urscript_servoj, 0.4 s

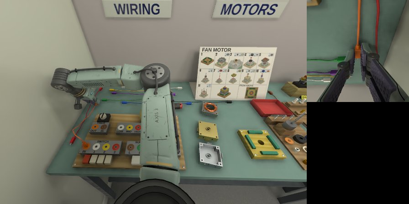R joints 6 105 -95 94 77 -85 95, 741 347 26, 46 -4 -89, 9 100 0, 10. Torso joints 619. Base. Camera 238 2 503, 73 2 -69, 2 -100 0
servoj([0.1002, 1.8263, -1.6656, 1.6456, 1.3439, -1.4876, 1.6581])
rq_move(234)
set_torso([0.619])
set_base([0.000, 0.000, 0.0000])

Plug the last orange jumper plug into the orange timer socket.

servoj([0.1342, 1.8714, -1.4959, 1.4447, 1.6567, -1.6525, 1.4584])
rq_move(255)
set_base([0.000, 0.000, 0.0003])
